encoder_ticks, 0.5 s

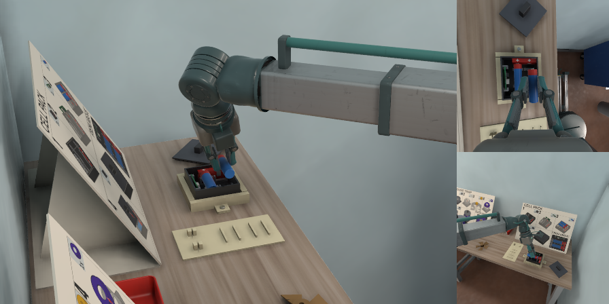R joints -49 90 161 161 -29 -81 -132, 669 547 73, 46 -19 -87, 1 -98 22, 17. Torso joints 565. Camera -501 826 662, 88 -22 -43, -26 -97 -4
1491,3068,161,161,1720,1130,545,17,565

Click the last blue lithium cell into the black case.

1496,3056,169,169,1709,1134,541,9,565
